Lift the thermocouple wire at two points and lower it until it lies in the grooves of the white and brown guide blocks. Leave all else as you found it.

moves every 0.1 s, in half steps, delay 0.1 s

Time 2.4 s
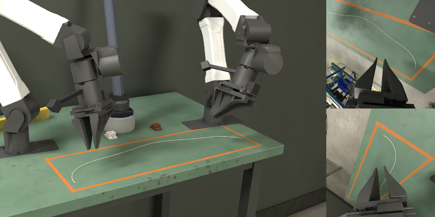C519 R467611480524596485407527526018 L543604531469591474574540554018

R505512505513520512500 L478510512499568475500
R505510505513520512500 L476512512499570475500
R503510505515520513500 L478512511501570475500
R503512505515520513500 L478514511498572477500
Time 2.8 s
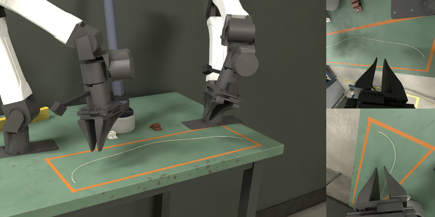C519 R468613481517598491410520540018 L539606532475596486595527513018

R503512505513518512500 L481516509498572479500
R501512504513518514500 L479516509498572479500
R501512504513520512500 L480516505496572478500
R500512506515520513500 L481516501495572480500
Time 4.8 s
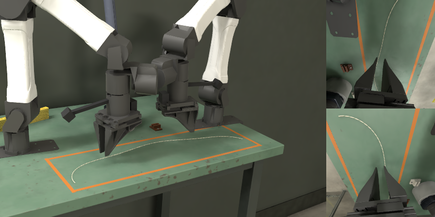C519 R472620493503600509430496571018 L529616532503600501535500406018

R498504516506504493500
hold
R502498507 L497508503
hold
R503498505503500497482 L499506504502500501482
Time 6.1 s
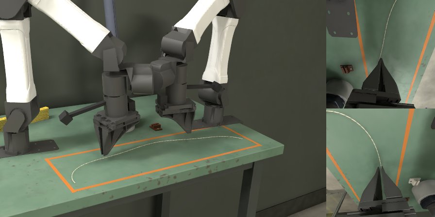C519 R471622496508599512433497574017 L528618532502600501533500406011

R501512504505506491500 L491532502501508504500
R501516504503504497500 L493530504
R499518502 L496524505
R498518501502500501500
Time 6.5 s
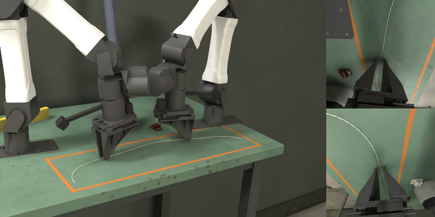C519 R471624496512598513435498576018 L527623532500600500530500405018

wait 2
R500518500502500501482 L499516504502502501482
L499518504
hold
R496520501
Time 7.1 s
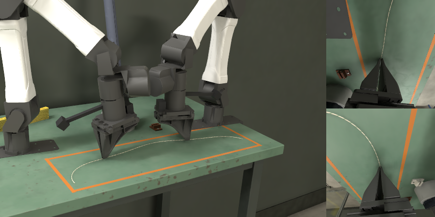C519 R471624496513598513436499576000 L527623532500600499530499405000

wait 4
R499496504502500501500 L496494507503500503500
R501474504501500498500 L492470506501500502500
R498454508 L490452507499500502500
R499442510 L488444507
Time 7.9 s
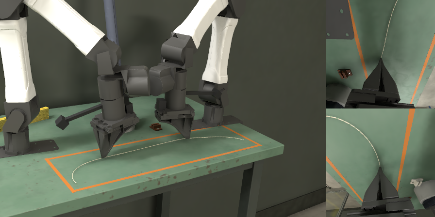C519 R471623496512598513436498577000 L527621533501600500530500405000

R498448516500500494500 L489452511497500503500
R495462517 L487464515
R494476513 L492478512
R498484508 L496484507
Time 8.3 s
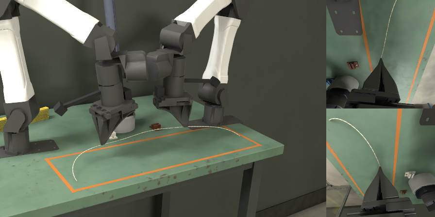C519 R470615498514598513436499577000 L525613535500600499530499405000

hold
hold
hold
hold
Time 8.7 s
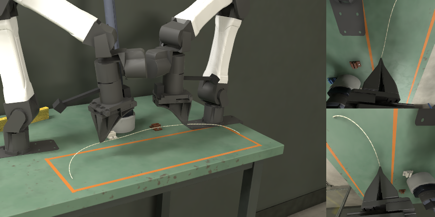C519 R469614499513598513436499577000 L525612536500600499530499405000

hold
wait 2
R496494507513504506500 L491494510504496499500
R489500518526506511500 L484496520509492498500
R483502531532506517500 L479498531511490497500
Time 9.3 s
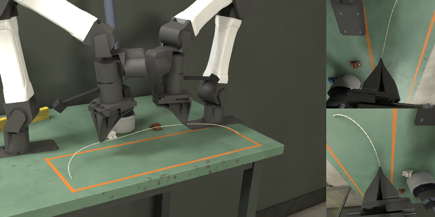C519 R469614500513598515436496577000 L525612536500600500531500405000

R478502540532508519500 L475500539511488497500
R475502543532508519500 L475498543511488497500
R473502542532508517500 L477498543511488497500
R475504543527504514500 L482502543511490497500
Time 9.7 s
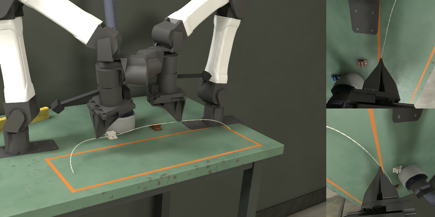C519 R465615508505594535443474578000 L521612542502600505538503408000

R473504544520502510500 L486506542512490495500
R473508538 L489510540512488495500
R475510530503500503500 L492514537511488497500
R482508528 L495516534511490497500
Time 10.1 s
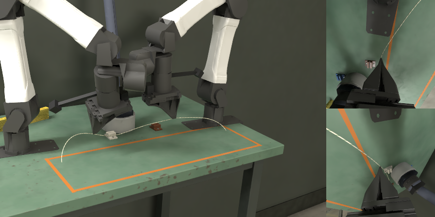C519 R462615515501588547449460576000 L517613549503600509545507411000

R487506525 L497516532511490497500
R493506519 L499514525511488497500
R494508513499500498500 L500512516511486497500
L499510512509492498500
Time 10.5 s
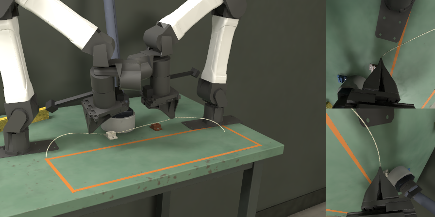C519 R459617519501588547449460576000 L517615554504599515552511415000

R498506506 L499508510504498501500
L500506508
hold
hold
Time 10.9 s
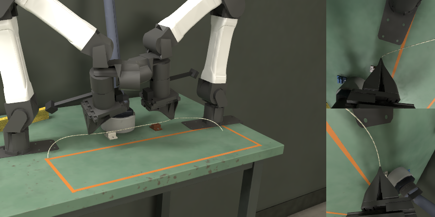C519 R458618520501589546448461576000 L516616555504598518554513417000

hold
hold
R495512503 L495510511
R492522506 L493518519
R492524506 L495520519
